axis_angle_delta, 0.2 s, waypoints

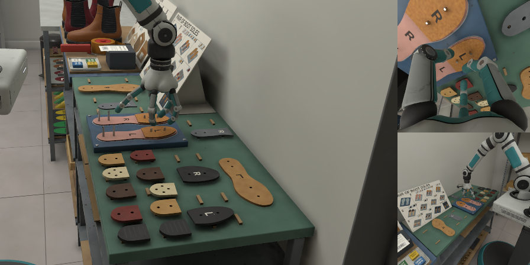R 548 58 80, 0 0 -100, 21 -98 0, 70, tips 0 -43 147, 8 -2 138, 26 35 146, -25 35 147, -112 -36 129. Base. Camera 393 -1233 641, 19 89 -42, 98 -18 8

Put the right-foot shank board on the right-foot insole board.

position: 3.0 0.6 0.8; rotation: -0.06 0.00 -1.00 0.8; gripper: 7.0; thumb: 0.0 0.0 0.0; index: -1.9 0.6 -1.7; middle: 0.0 0.0 0.0; ring: 0.0 0.0 0.0; little: 0.0 0.0 0.0
base: 0.0 0.0 0.0
